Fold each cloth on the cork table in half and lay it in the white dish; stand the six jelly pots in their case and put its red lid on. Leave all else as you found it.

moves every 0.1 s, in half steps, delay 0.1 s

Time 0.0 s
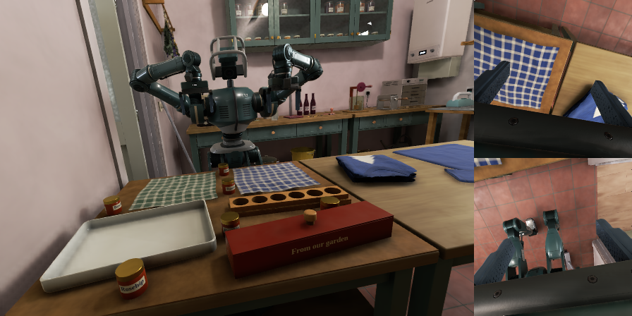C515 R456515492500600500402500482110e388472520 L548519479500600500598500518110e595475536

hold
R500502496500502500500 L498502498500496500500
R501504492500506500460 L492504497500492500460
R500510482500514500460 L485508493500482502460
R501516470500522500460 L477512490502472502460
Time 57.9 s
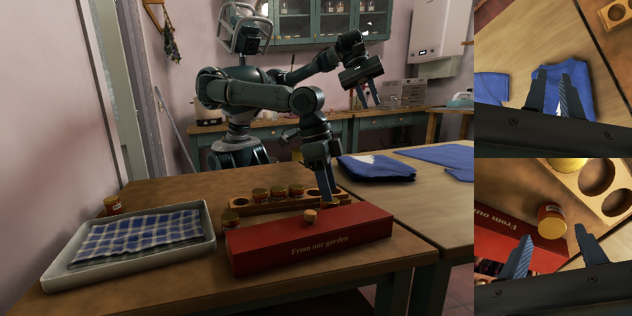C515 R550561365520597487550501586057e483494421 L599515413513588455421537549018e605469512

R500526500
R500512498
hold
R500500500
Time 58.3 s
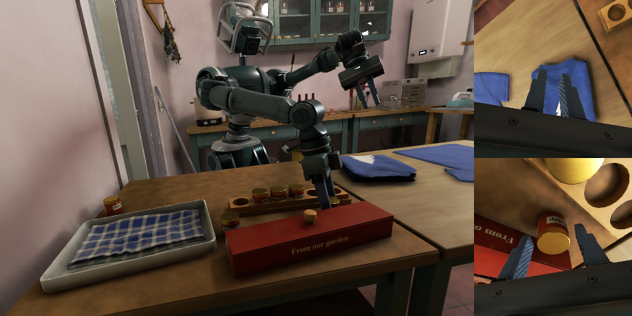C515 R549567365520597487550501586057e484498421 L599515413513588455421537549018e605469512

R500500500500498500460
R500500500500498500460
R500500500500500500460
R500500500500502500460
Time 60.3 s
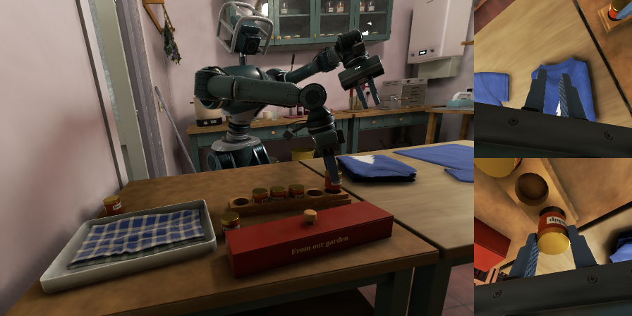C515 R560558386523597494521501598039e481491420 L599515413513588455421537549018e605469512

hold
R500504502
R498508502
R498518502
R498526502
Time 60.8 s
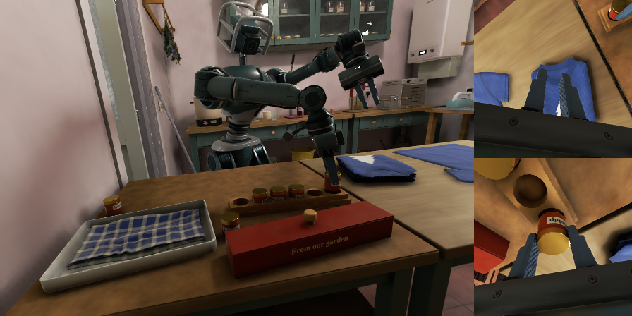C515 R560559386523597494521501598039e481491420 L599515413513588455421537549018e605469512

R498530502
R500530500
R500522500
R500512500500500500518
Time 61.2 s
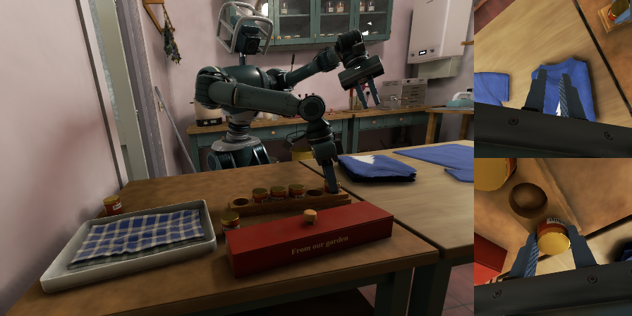C515 R560565387523597494521501598039e481494420 L599515413513588455421537549018e605469512

hold
hold
hold
R500496500
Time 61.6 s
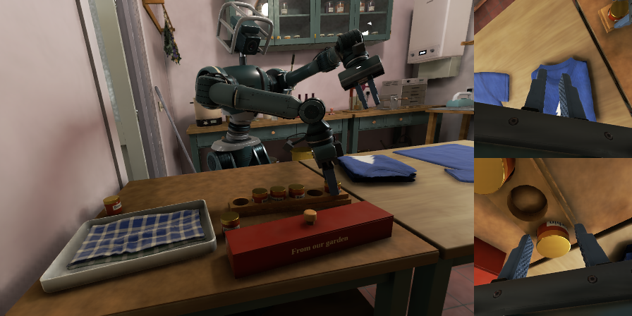C515 R560566387523597494521501598057e482495421 L599515413513588455421537549018e605469512

R500488500
R496478500
R484464501502502502500
R468456501503504506500
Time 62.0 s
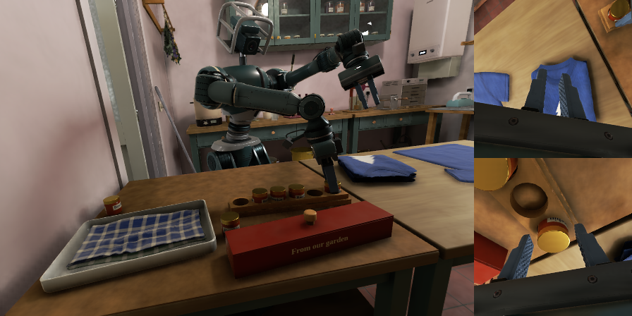C515 R559563387523597494521501598057e481494420 L599515413513588455421537549018e605469512

R438466500507506511500
R407482501509510515500
R389496502510512519500
R383498501512512519500
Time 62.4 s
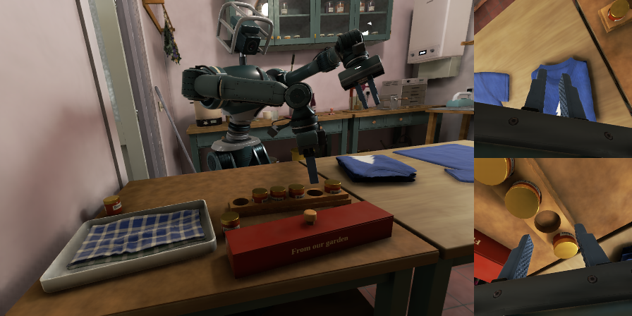C515 R544557387515599498527498596057e472490420 L599515413513588455421537549018e605469512

R381500503512512519500
R379500503512514519500
R381500503512512519500e437488510 Le500502500
R381500501512512519500
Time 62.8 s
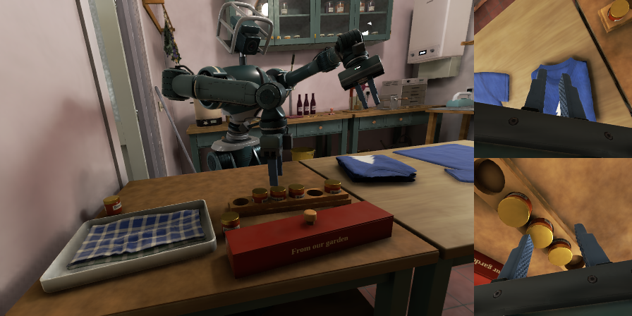C515 R519557388501600506536494593057e457488421 L599515413513588455421537549018e605469512

R383500501510512519500
R381500503510512519500
R381498503512512519500
R381498503512514521500
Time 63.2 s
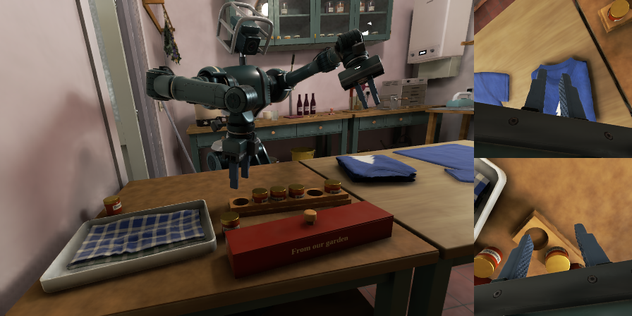C515 R495557389489598514545492589057e444487424 L599515413513588455421537549018e605469512

R383498503510514521500
R383498501510512519500
R381498501510512519500
R381498503512512519500
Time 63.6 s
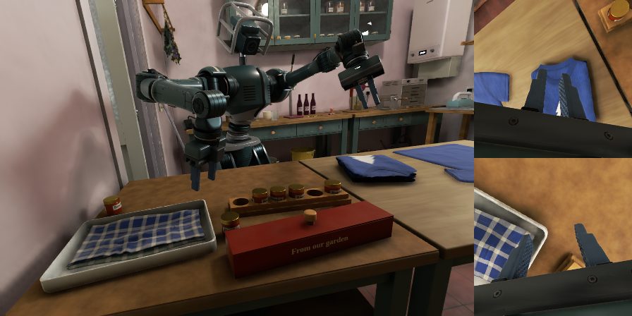C515 R470556390478595524554492584057e434488429 L599515413513588455421537549018e605469512

R383498503512512519500
R383498503510512519500
R383496503510512519500
R383496503510512519500
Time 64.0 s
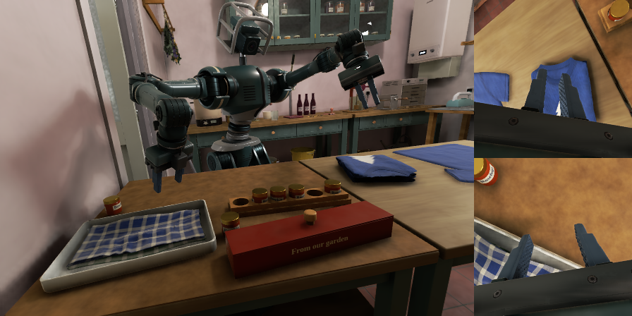C515 R445556391468589534563493578057e426489433 L599515413513588455421537549018e605469512

R385496503510512519500
R383498503510512521500
R387498504510512521500
R395500502510512519500
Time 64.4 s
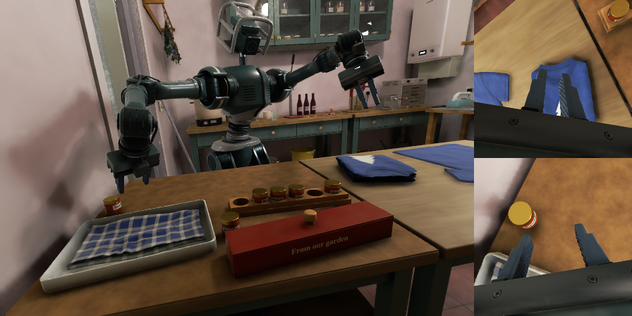C515 R421555391460580544570497571057e423490436 L599515413513588455421537549018e605469512

R420500501509508515500
R448502501505504511500
R474502500502502504500e507496493
hold
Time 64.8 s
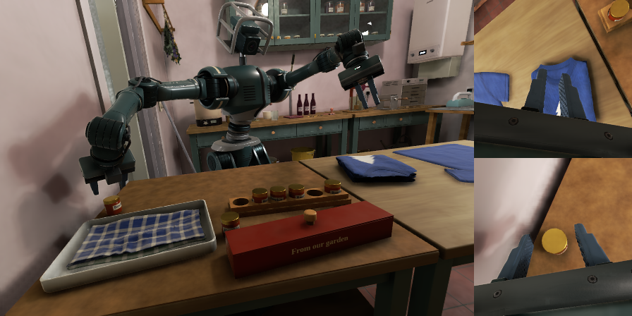C515 R406556392455574550574499567057e424491435 L599515413513588455421537549018e605469512

hold
hold
hold
hold
R500508500
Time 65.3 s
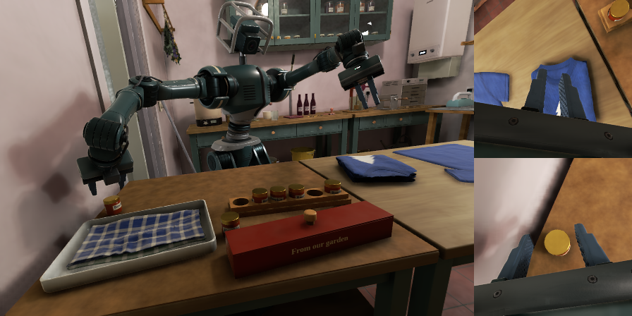C515 R405556392455574550574499567057e425490434 L599515413513588455421537549018e605469512

R500520500
R500536500500500502500
R500544500
R500538500
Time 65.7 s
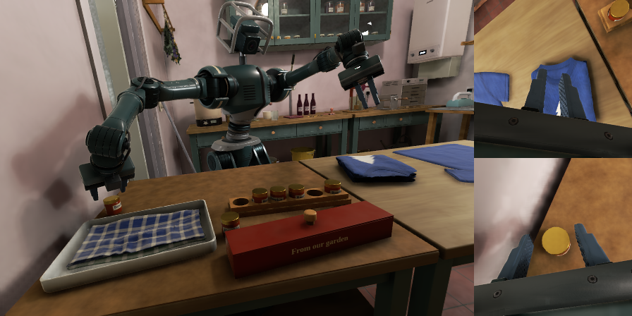C515 R405561392455574551575500567057e426492433 L599515413513588455421537549018e605469512

R500526500
hold
R502504500
hold
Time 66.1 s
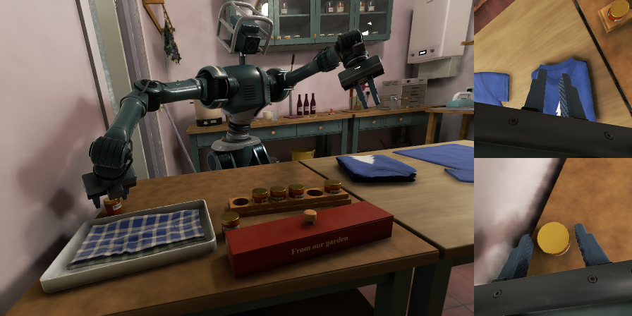C515 R405565392455574551575500567057e429494432 L599515413513588455421537549018e605469512

R500500500500500500460
R500500500500500500460
R500500500500500500460
R500500500500500500460
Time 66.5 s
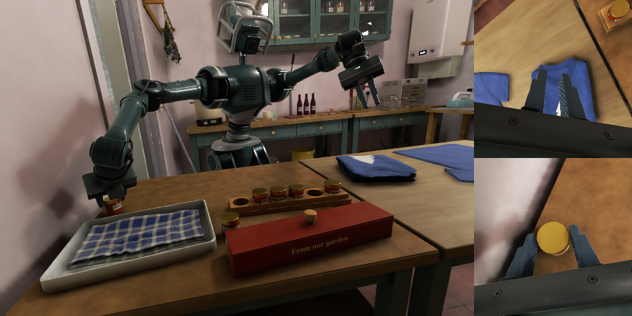C515 R405565392455574550575500567040e429494432 L599515413513588455421537549018e605469512

R500500500500500500490
R500500500500500500490
R502492500500498500490
R506480499500496500500
R520460498500492500500
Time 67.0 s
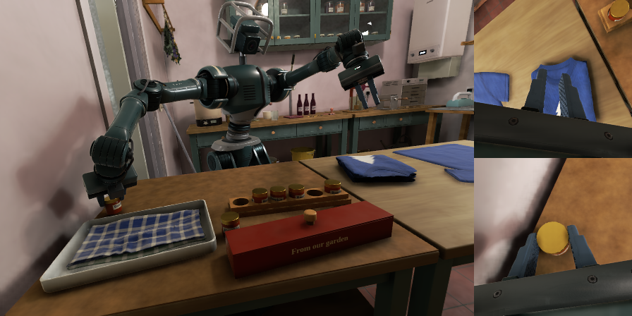C515 R406564392454574550574500567039e428493432 L599515413513588455421537549018e605469512

R541440496500484500500
R563434492500476500500
R579444491500474500500
R593464489502472500500
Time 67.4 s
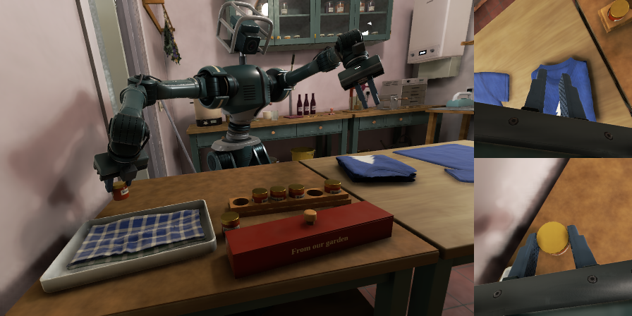C515 R416553391448574543564500577039e424490435 L599515413513588455421537549018e605469512

R604484487502472500500
R610496488502472500500
R610500488500472500500e553490469 Le498500500
R610500486500472500500
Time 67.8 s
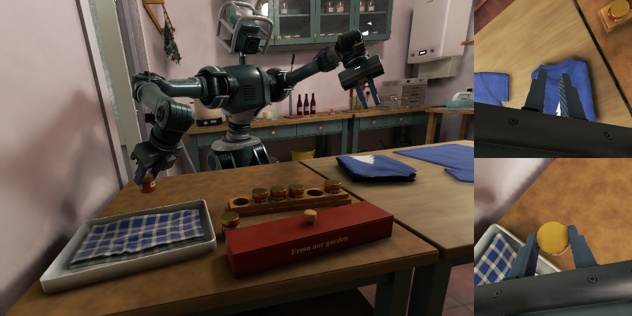C515 R437550388440574532547500588039e430488431 L599515413513588455421537549018e605469512

R612500486500472500500
R612502488500472500500
R612502488500472498500
R610500486500472498500
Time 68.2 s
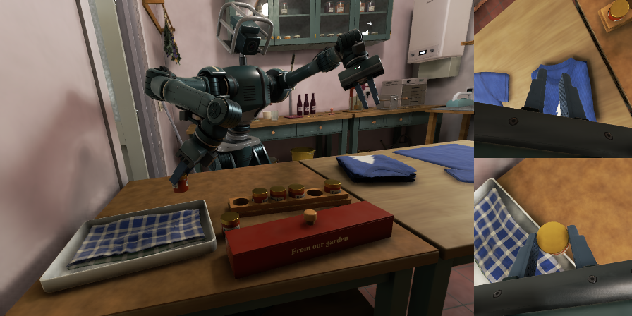C515 R460550385435573519528500596039e443487425 L599515413513588455421537549018e605469512

R610500486500472500500
R610500486500472500500
R610502488500472500500
R595510489500472500500
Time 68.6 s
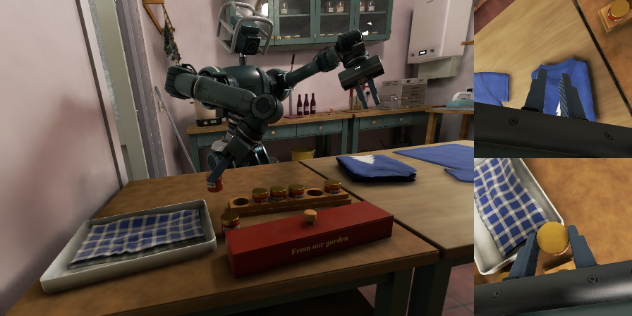C515 R483550382432574506508500600039e460487420 L599515413513588455421537549018e605469512

R571522491500476500500
R543528492500482500500
R518530496500486498500
R504522498
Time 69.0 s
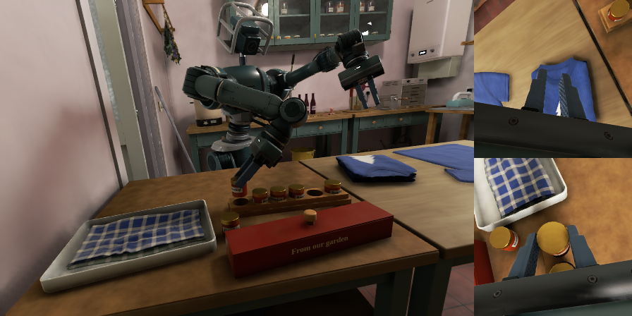C515 R497554380432573495492499600039e474489420 L599515413513588455421537549018e605469512

hold
hold
hold
R498500500
R498504500
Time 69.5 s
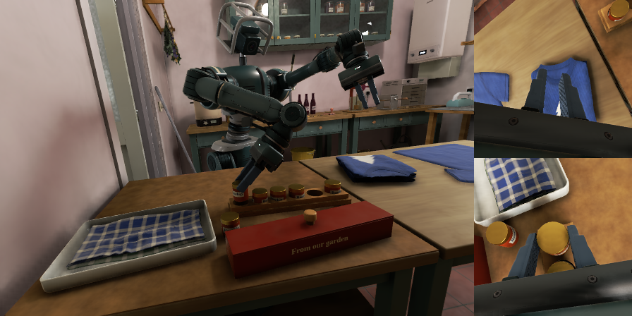C515 R497556380433574494490500599039e474490420 L599515413513588455421537549018e605469512

R498512500
R498520502
R500528502
R500528500
